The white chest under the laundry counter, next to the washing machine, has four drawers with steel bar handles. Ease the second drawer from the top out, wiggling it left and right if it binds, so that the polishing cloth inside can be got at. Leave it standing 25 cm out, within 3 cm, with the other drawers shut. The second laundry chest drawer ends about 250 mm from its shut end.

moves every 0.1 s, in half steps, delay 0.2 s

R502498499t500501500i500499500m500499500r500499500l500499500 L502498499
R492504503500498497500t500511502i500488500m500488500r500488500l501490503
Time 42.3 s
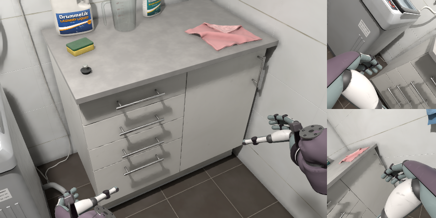C540 R568646403439549563572501569114t515476637i521609641m504609641r487610636l472611618e625567291 L454666366537536586589459479114t515524637i521391641m504391641r487390636l472389618e468572251

R480510513502494493500t500512502l501489502
R461522525506490485500t500516501i500489500m500488500r500488500l500485501
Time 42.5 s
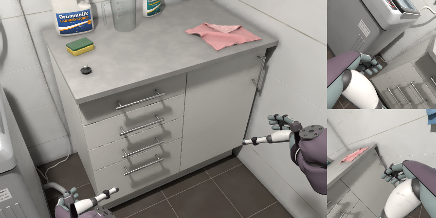C540 R568646403439549563572500569112t515479638i521605641m504606641r487606636l472607619e625567291 L454666366537536586589459479114t515524637i521391641m504391641r487390636l472389618e468572251

R443534538509484478500t500514500i500488500m500488500r500488500l500488500
R425544550511480472500t500512500i500488500m500488500r500488500l500489500
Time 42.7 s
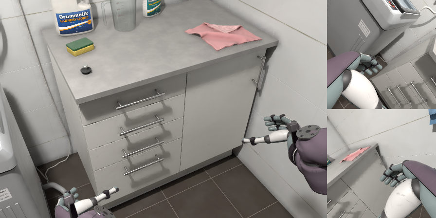C540 R565647404440550562570498571093t515489640i521597641m504597641r487598636l473598621e624566296 L454666366537536586589459479114t515524637i521391641m504391641r487390636l472389618e468572251

R412552559513476468500t500512500i500488500m500488500r500488500l500488500
R403556564513474465500t500511500i500488500m500488500r500488500l500488500
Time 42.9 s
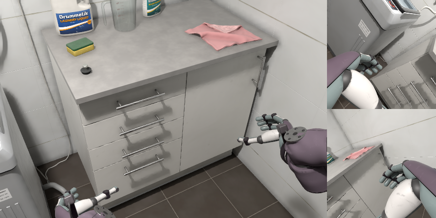C540 R560651408440553560566491574075t515498639i521588641m504589641r488589636l473590621e621566304 L454666366537536586589459479114t515524637i521391641m504391641r487390636l472389618e468572251

R398558565514472462500t500510500i500488500m500488500r500488500l500488500
R397560566514472462500t500507500i500488500m500488500r500488500l500488500
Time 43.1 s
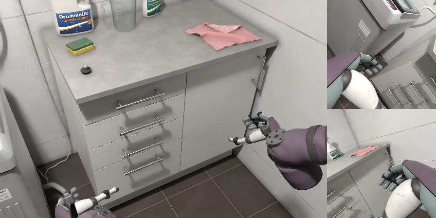C540 R553655413441557558560482578061t515506640i521581641m504581641r488582636l473581621e616567316 L454666366537536586589459479114t515524637i521391641m504391641r487390636l472389618e468572251

R397560566514472462500t500505500i500488500m500488500r500488500l500494500
R398562568515472463500t500504500i500495500m500495500r500495500l500495500
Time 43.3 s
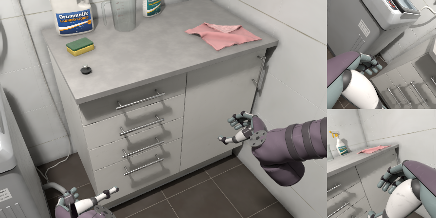C540 R545660418443561555551473582047t515511640i521573641m504573641r488574636l473574621e611570326 L454666366537536586589459479114t515524637i521391641m504391641r487390636l472389618e469572251

R398562568515472463500t500505500i500495500m500495500r500495500l500497500
R399562569514472462500t500501500i500499500m500499500r500498500
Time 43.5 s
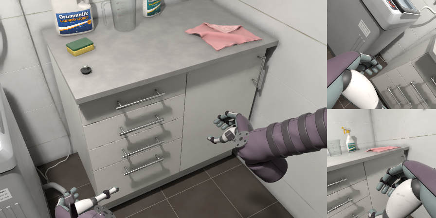C540 R536665423446565553541466584038t515514640i521567641m504567641r488567636l473571621e605573335 L454666366537536586589459479114t515524637i521391641m504391641r487390636l472389618e469572251

R399562569515472461500t500506499i500492498m500495499
R401562571515472461500t500503500i500499500m500499500
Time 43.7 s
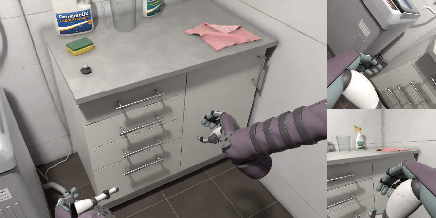C540 R528670429448568552531459586035t515516640i521565641m504566641r488566636l473568621e599578343 L454666366537536586589459479114t515524637i521391641m504391641r487390636l472389618e469572251

R403564571515472461500t500510499i500495499m500497499
R402562572514472462500t500501500i500502500m500501500
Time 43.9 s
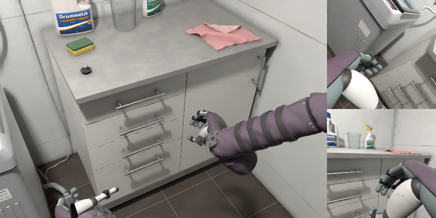C540 R521676434452572550519453586029t515519639i521562640m504564640r488565636l473568621e593582349 L454666366537536586589459479114t515524637i521391641m504391641r487390636l472389618e469572251

R403564574514472462500i500502500
R403562574514472462500
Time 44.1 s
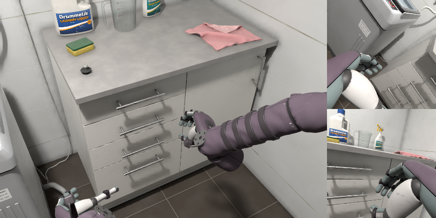C540 R513681440456575549508448585024t515523639i521561640m504563640r488565636l473568621e586587354 L454666366537536586589459479114t515524637i521391641m504391641r487390636l472389618e469572251

R406564574517472462500
R410560573515474463500
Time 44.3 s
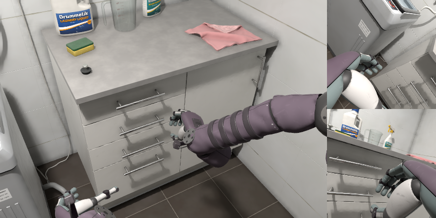C540 R505687446460578549495445584029t515520639i521564640m504564640r488565636l473568621e580593358 L454666366537536586589459479114t515524637i521391641m504391641r487390636l472389618e469571251

R418558570515476466500
R429550562513478470500
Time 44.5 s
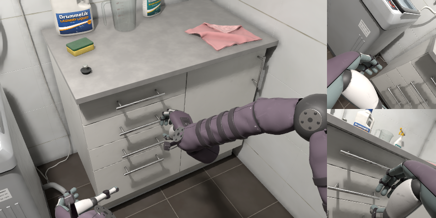C540 R498692451465580549484443580029t515520639i521564640m504564640r488565636l473568621e573599361 L454666366537536586589459479114t515524637i521391641m504391641r487390636l472389618e469571251

R442542552511482474500
R456530541508486481500
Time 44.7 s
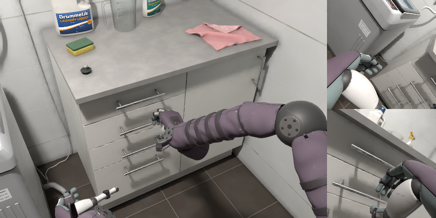C540 R492697457469581550474442577029t515520639i521564640m504564640r488565636l473568621e566606363 L454666366537536586589459479114t515524637i521391641m504391641r487390636l472389618e469571251

R469520531506490485500
R482512519
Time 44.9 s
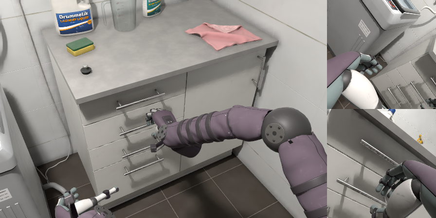C540 R488700460471582550466442575029t515520639i521564640m504564640r488565636l473568621e562610364 L454666366537536586589459479114t515524637i521391641m504391641r487390636l472389618e469571250

R490506510502496496500
hold
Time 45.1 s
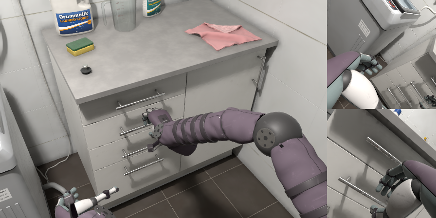C540 R486701462473582551463443573029t515520639i521564640m504564640r488565636l473568621e559613364 L454666366537536586589459479114t515524637i521391641m504391641r487390636l472389618e469571250

hold
hold
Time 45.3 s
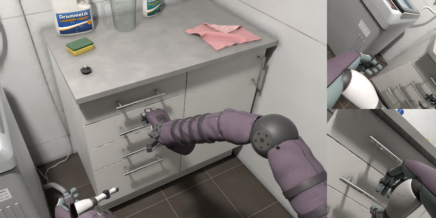C540 R485702463473582551462443573029t515520639i521564640m504564640r488565636l473568621e559614364 L454666366537536586589459479114t515524637i521391641m504391641r487390636l472389618e469571250

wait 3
R503496498
hold
